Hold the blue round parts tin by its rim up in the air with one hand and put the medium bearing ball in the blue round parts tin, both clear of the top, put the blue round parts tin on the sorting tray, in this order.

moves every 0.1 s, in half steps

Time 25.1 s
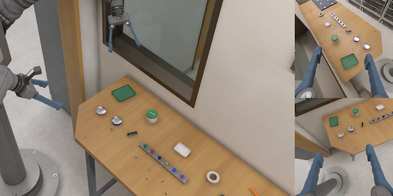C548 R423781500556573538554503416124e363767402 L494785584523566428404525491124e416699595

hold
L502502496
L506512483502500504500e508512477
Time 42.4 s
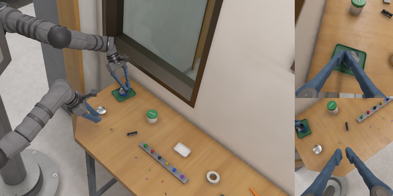C548 R468814499551584518533500406011e386777421 L500845573544578455428500430000e424746553

L500514500
hold
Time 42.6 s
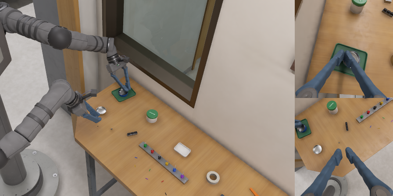C548 R468814498551584518533500406011e386777421 L500846573544578455428500430000e425748553

L500504500
hold
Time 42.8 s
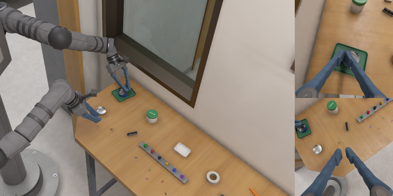C548 R468814498551584518533500406011e386777421 L500847573544578455429500430000e425748553

hold
hold
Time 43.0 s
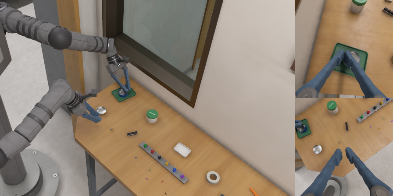C548 R468814498551584518533500406011e386777421 L500847573544578455429500430000e425748553

L500500500500502500510
L500500500500502500507
hold
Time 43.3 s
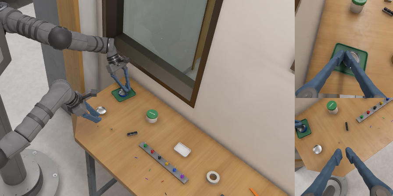C548 R468814498551584518533500406011e386777421 L500847573544578455428500431000e425748553

hold
hold
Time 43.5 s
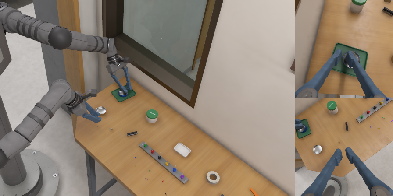C548 R468814498551584518533500406011e386777421 L500847573544578454428500431013e425748553

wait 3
L498482500
L498460500
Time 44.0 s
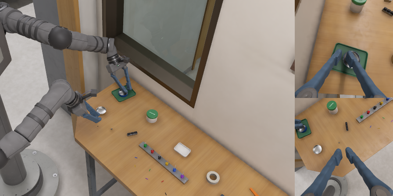C548 R468814498551584518533500406011e386777421 L500846573544578454428500431013e425748553

L490436497500508500500
L479424494500518500500e491442507
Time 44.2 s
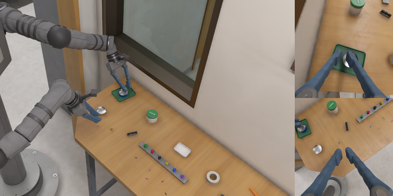C548 R468814498551584518533500406011e386777421 L500842573544577454427500431013e424745552

L467418493498530500500
L459420492498538500500
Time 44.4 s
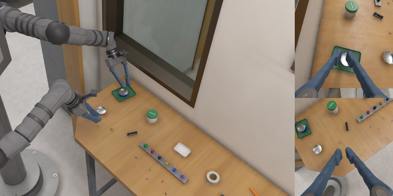C548 R468814498551584518533500406011e386777421 L497835573541577451423500436013e423740553

L459428492498538500500
L463440492498532500500
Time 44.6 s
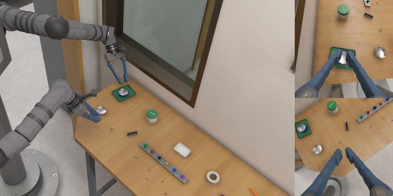C548 R468814499551584518533500406011e386777421 L494829572535577447417500445013e423734555

L475460494498522500500
hold
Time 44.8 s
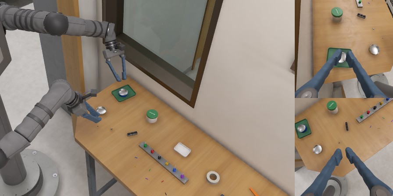C548 R468814499551584518533500406011e386777421 L491825572532577444413500451013e422731556

hold
hold
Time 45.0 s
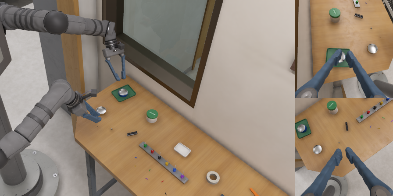C548 R468814498551584518533500406011e386777421 L491824571530577444412500453013e422730557

hold
L500500500
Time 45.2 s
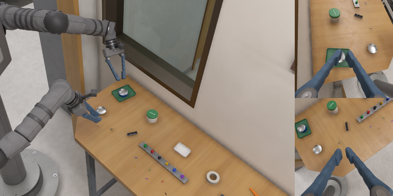C548 R468814498551584518533500406011e386777421 L491824571530577443412500453013e422730557

hold
hold
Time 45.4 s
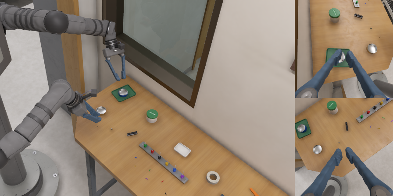C548 R468814498551584518533500406011e386777421 L491824571530577443412500453013e422730557

hold
hold
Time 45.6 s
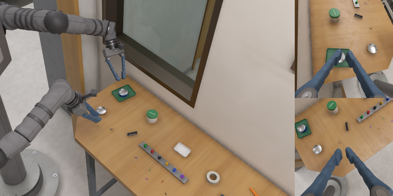C548 R468814498551584518533500406011e386777421 L491824571530577443412500453013e422730557

hold
hold
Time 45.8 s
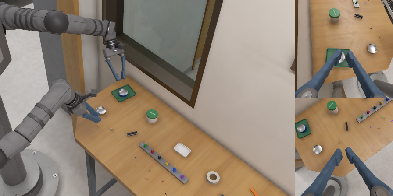C548 R468814498551584518533500406011e386777421 L491824571530577443412500453013e422730557

done
